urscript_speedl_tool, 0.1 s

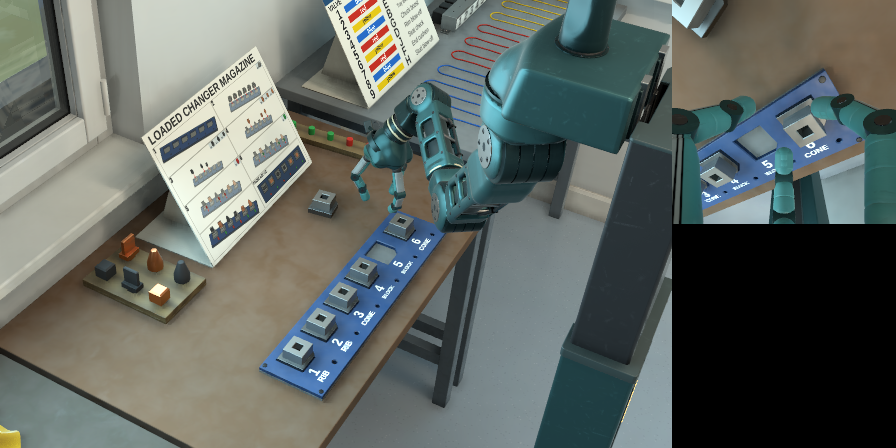R 157 1182 1548, 0 100 -4, 100 0 -9, 57, tips 0 -37 152, 31 18 152, -33 19 152. Base. Camera 1264, 3 63 77, 100 -5 0

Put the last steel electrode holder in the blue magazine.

speedl(in_tool([0.071, -0.241, 0.003, -0.01, 0.08, 0.47]), a=5)
rq_move(156)
set_thumb([0.000, -0.001, 0.010])
set_index([0.000, 0.000, 0.000])
set_middle([0.000, 0.000, 0.000])
set_base([0.000, 0.000, 0.00])
